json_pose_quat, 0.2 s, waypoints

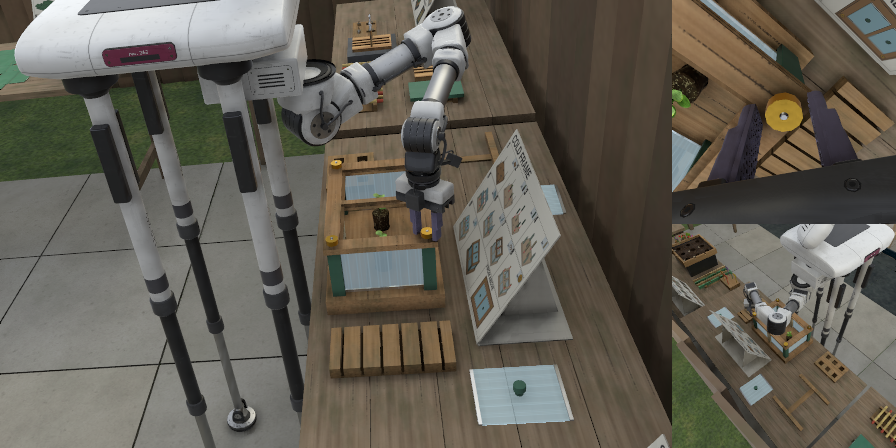R 467 -200 189, 1 -1 -100, 79 -61 1, 37. Base. Camera 402 -1415 1058, -8 82 -56, 99 2 -11
{"arm": {"position": [0.467, -0.200, 0.189], "rotation": [0.005, 0.898, 0.440, 0.001], "gripper": 0.037}, "base": [0.000, 0.000, 0.000]}

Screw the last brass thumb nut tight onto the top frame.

{"arm": {"rotation": [0.005, 0.945, 0.328, 0.000], "gripper": 0.000}}
